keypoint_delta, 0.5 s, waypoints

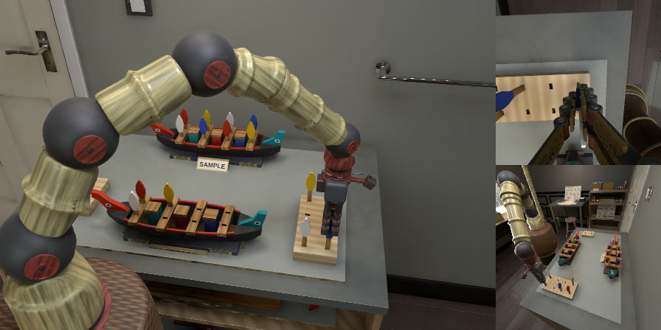R 207 840 861, 0 100 -1, -18 -1 -98, 6. Base. Camera 966, -1 59 81, 100 1 0

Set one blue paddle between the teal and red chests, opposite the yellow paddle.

R490371502499501494501501505
